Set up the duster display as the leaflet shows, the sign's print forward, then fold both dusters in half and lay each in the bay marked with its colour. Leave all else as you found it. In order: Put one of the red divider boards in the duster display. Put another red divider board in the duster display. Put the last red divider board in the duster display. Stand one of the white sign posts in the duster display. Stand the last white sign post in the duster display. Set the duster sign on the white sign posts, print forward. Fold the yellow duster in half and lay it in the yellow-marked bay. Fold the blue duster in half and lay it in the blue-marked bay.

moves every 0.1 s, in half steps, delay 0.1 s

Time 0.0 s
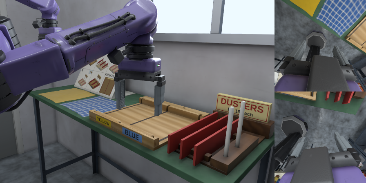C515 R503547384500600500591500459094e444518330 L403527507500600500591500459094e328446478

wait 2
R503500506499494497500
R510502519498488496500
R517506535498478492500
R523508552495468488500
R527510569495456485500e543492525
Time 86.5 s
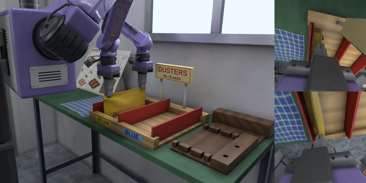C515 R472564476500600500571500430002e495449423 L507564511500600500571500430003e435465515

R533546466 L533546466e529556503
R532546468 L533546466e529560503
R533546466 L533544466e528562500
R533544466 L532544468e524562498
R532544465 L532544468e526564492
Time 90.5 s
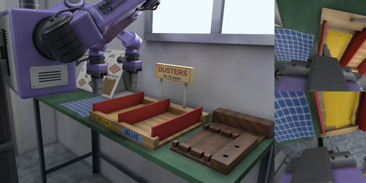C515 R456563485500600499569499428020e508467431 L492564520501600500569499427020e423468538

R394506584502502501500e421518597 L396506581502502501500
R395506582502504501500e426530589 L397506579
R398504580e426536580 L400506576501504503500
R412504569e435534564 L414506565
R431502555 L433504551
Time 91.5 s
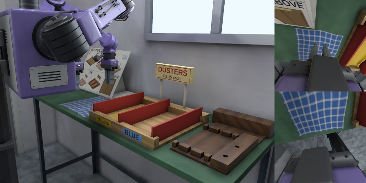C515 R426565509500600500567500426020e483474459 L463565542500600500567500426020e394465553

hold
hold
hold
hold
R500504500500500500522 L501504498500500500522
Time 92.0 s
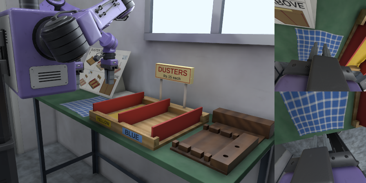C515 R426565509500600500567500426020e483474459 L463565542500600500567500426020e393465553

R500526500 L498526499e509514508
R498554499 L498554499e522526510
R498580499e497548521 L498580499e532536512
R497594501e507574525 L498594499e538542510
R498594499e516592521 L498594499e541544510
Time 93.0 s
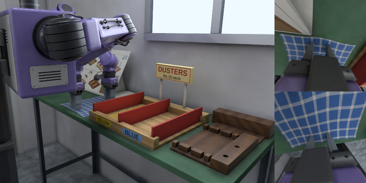C515 R426589509500600500567500426042e486495464 L463590542500600500567500426042e404476556

hold
hold
R498504499500500500493 L500504500500500500493
L500506500
R500504500500500500493 L500506500500500500493
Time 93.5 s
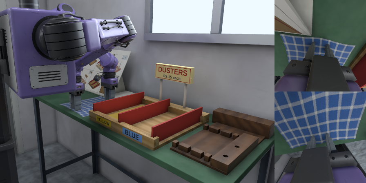C515 R426590509500600500567500426036e486497464 L463590542500600500567500426036e404477556

hold
R500504500500500500493 L499506502499500502493
hold
R500504500500500500493 L499506502499500502493
L499506502500500500500
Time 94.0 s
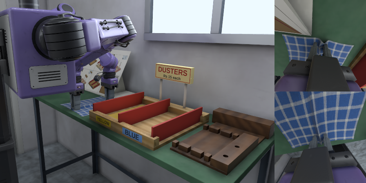C515 R426590509500600500567500426024e486497464 L463590542500600500567500426024e404477556

R500504500500500500493 L497506501500500500493
hold
R500504500500500500496 L499506502500500500496
hold
R500504500500500500497 L499506502499500502497
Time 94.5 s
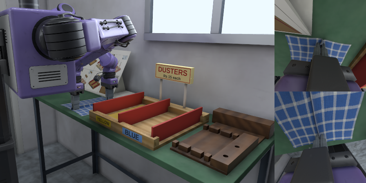C515 R426590509500600500567500426005e486497464 L463590542500600500567500426007e404476556

hold
hold
L499506502500500500500
L499506502500500500497
R500504500500500500504
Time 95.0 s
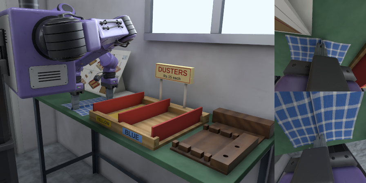C515 R426590509500600500567500426002e486497464 L463590542500600500567500426003e404477556

R500498500 L499502502
R500474500 L499478502500500500504
R500446500e510468490 L499448502
R500418500e511460488 L500418500
R499406497 L499404497
R499402497 L499400497e456458493
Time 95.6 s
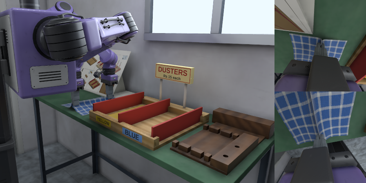C515 R426583509500600501567501426002e487492463 L463583543500600500567500426003e401473556

R501402498 L501400498e457460491
R503402499 L500400500499498502500e458462489
R509402496497496501500 L503400499499496502500e463462483
R530406480497486501500 L513404498499486502500e478462478
R556416463498474499500 L524414495500474500500e494464474
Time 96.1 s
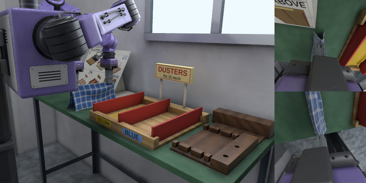C515 R426562509500600501567501426002e489481459 L463562542500600500568500426003e392464553

R584432451500462500500 L535430492500462500500e513466470
R600446443500456500500 L541446489500456500500e525468468
R610456441498452499500 L540454486500454500500e531472467
R612460442498452499500 L539458485500452500500
R611462444498452499500e577518403 L535458483500452500500
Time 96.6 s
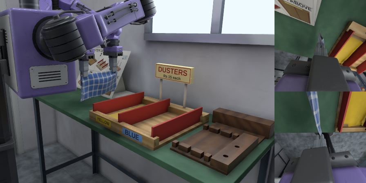C515 R440548500499600501582501443002e505477444 L468548541500600500582500443003e393456547

R606462448498454499500e568520403 L533460482500454500500
R591468458498460499500 L528466484500462500500
R571476469498470499500 L521476487500472500500
R542488483498482499500 L511486493500482500500
hold
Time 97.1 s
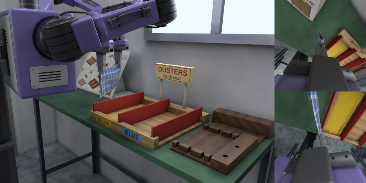C515 R463539489499600501597501474002e518480425 L476539537500600500597500474003e399451540

L500498500
hold
hold
hold
hold
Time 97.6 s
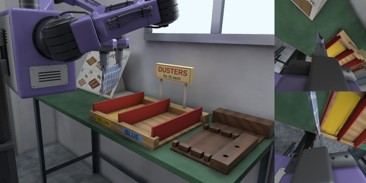C515 R466538488500600500597500477002e519480423 L477538537500600500598500478003e399451539

B500500495
B500500484
B500500469
R502500497 L504500498 B500500455
L505500496 B500500444
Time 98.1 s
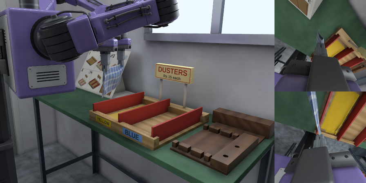C515 R467538487500600500597500475002e518480419 L479539535500600500597500475003e404451539

B500500434
B500500428
R499500497 B500500424
L501498498 B500500423
L501498498500502500500 B500500425
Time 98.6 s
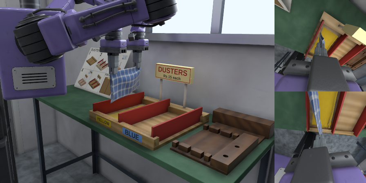C515 R478539468500600500587500451002e511480391 L502539512500600500587500452003e429451536

B500500430
R500498500 B500500439
L498500503 B500500449
B500500462
R498500503 B500500475
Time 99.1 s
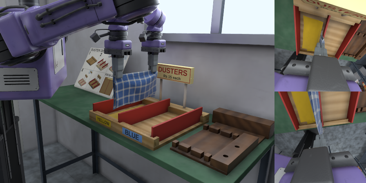C515 R483538449500600500573501432002e497480366 L518538485500600500573500431003e452451526

L498500503
hold
hold
hold
R500500500 L500500500500498500500
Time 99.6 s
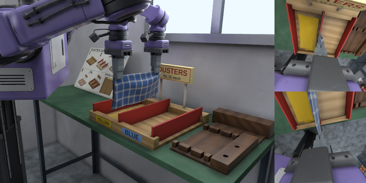C515 R484538446500600500570500428002e494480362 L520538481500600500570500428003e456451524

hold
hold
hold
hold
hold
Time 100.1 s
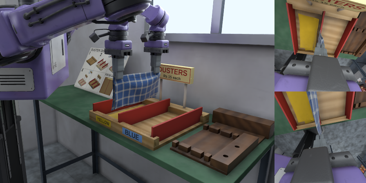C515 R484538446500600500570500429002e494480362 L520539481500600500570500429003e455451524

R526500508 L523500509
R550502517 L548502516
R571508525500498500500e510520519 L570508527
R576518525e513530521 L575520527
R556542519e513538517 L555542520
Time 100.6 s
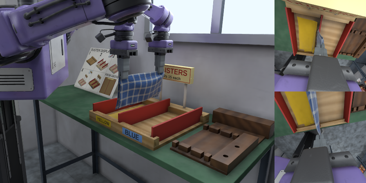C515 R490539448499600500570500429002e495481364 L526539483500600500570500429003e459453523

R532566509e513544510 L532564509
R511584504e512548507 L510582503
R503588499e511552502 L503588499
R508584491e508552491 L508586493
R517576482e505550484 L517578482
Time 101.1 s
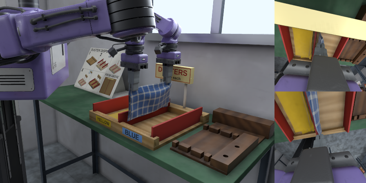C515 R498552450500600500571500429002e497491367 L533552486500600500570500429003e467461522

R527564474e501544478 L527564474
R532556468e499538474 L531554467
R534550464e496532470 L533550463
R534548464 L534548464
R534548464 L534548464
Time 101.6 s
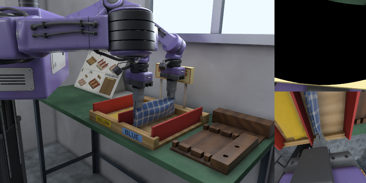C515 R503566445499600500571500429002e498500362 L538566481499600500570501429003e474470516

R534548464 L536548465
R534548464 L535548463
R534548464e492538474 L535548463
R534548464 L534548464
R534550464 L533548466
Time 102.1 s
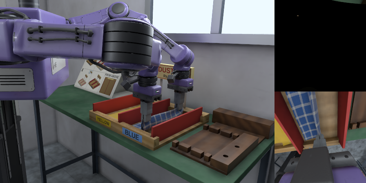C515 R510576438500600500571500429002e496506357 L546576473499600500570501429003e481481507

R533546466 L532546468
R530540469 L529540470
R520526482 L521528480
R510514490
hold
